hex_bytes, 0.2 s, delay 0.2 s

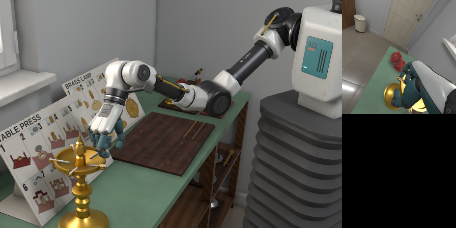R -128 577 983, 15 99 -6, -50 2 -87, 22, tips 16 22 108, 16 72 109, 6 44 74, -10 40 66, -22 39 60. Base. Camera 834, 2 41 91, 100 -5 0

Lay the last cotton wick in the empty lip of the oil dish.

7876B17AD7C07A499BAB9800800800800800800800800800800800800800800800800800800
